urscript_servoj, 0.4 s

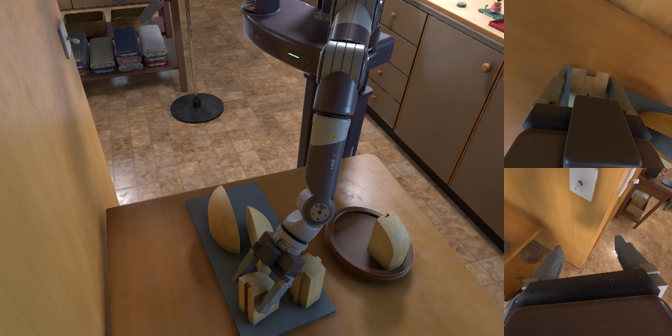R joints 49 7 22 130 114 46 0, 416 -371 408, 83 4 -55, 26 -91 32, 94. L joints 35 76 21 55 -70 -26 39, 599 450 95, 69 -2 -72, -4 -100 -1, 76. Torso joints 831. Base. Camera 878 796 816, -47 -59 -65, -78 62 1
servoj([0.8498, 0.1263, 0.3826, 2.2720, 1.9901, 0.7961, 0.0071]) # right
rq_move(0) # right
servoj([0.6093, 1.3297, 0.3626, 0.9562, -1.2252, -0.4610, 0.6831]) # left
rq_move(48) # left
set_torso([0.831])
set_base([0.000, 0.000, 0.0000])

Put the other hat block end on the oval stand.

servoj([0.6103, 1.3310, 0.3603, 0.9570, -1.2292, -0.4610, 0.6863]) # left
rq_move(157) # left
set_base([0.000, 0.000, -0.0005])
